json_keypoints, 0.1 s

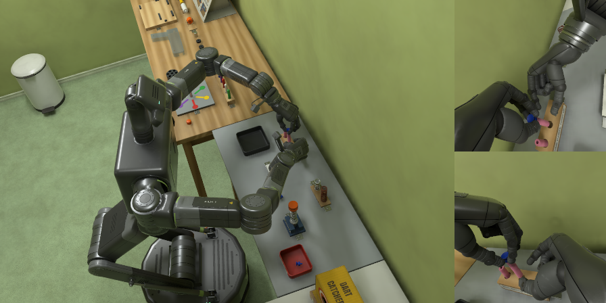R 522 175 75, -21 78 -59, 97 26 1, 13, tips 15 27 125, 15 67 125, 6 43 74, -10 40 66, -21 39 59. L 511 208 112, 0 0 -100, -87 50 0, 5, tips 15 -36 124, 24 -54 125, 6 -58 125, -10 -43 56, -22 -42 51. Base. Camera 416 -1013 1466, -8 64 -76, 99 -3 -14
{"right": {"points": [546.7, 81.0, 145.6, 505.6, 170.5, 75.1, 537.6, 179.2, 75.3], "thumb": [15.4, 26.7, 124.8], "index": [15.0, 66.7, 125.4], "middle": [5.9, 43.1, 73.6], "ring": [-10.2, 40.1, 66.3], "little": [-21.2, 39.3, 59.2]}, "left": {"points": [511.8, 208.3, 231.7, 500.6, 214.3, 111.8, 522.2, 201.9, 111.7], "thumb": [15.4, -36.2, 124.2], "index": [23.5, -54.1, 125.2], "middle": [5.8, -58.1, 124.9], "ring": [-10.1, -42.5, 56.1], "little": [-21.8, -41.7, 51.3]}, "base": [0.0, 0.0, 0.000]}

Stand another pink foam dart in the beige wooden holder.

{"right": {"points": [546.5, 81.2, 145.9, 505.3, 170.6, 75.3, 537.6, 179.4, 75.5], "thumb": [15.4, 26.6, 124.8], "index": [14.8, 66.4, 125.3], "middle": [5.9, 43.4, 73.3], "ring": [-10.3, 40.2, 66.3], "little": [-20.9, 39.2, 59.2]}, "left": {"points": [512.1, 206.6, 230.3, 502.9, 212.2, 110.3, 520.2, 202.3, 110.2], "thumb": [16.2, -47.6, 120.6], "index": [22.3, -49.3, 123.3], "middle": [6.3, -52.8, 123.0], "ring": [-10.6, -42.1, 56.5], "little": [-21.1, -40.8, 52.0]}, "base": [0.0, -0.1, 0.000]}
